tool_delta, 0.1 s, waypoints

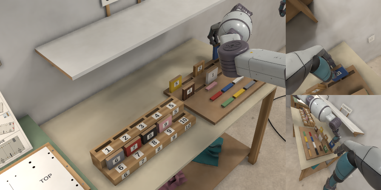R 740 743 1474, -1 100 0, -99 -1 13, 119, tips 21 -14 152, 30 130 154, 6 130 155. L 366 922 1513, -1 100 0, 67 0 -74, 10, tips 22 -44 153, 30 -74 154, 6 -75 154. Base. Camera 1824, -4 64 77, 100 7 0

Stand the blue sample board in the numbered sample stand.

R501500500500500501500t500500500i500500500 L344551454499500501490t501486496i500509497m500504499 B500500500
